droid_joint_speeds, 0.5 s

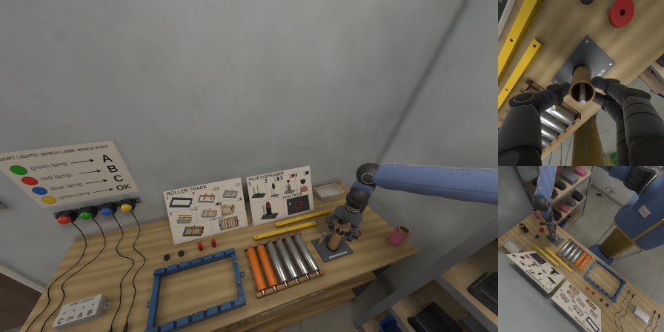R joints 95 70 -117 115 -68 -9 -96, 589 -490 138, 1 0 -100, -66 -75 0, 34, tips 0 -29 176, 15 28 177, -15 29 178. Torso joints 903. Base. Camera 143 -16 885, 81 -5 -58, -7 -100 -1

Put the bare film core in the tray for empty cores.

[0.18, 0.05, 0.03, 0.09, -0.17, 0.10, 0.06, 0.88, 0.000, 0.007, -0.002, 0.000, -0.008, -0.001, 0.000, -0.009, -0.002, -0.001, 0.000, 0.000, 0.000]
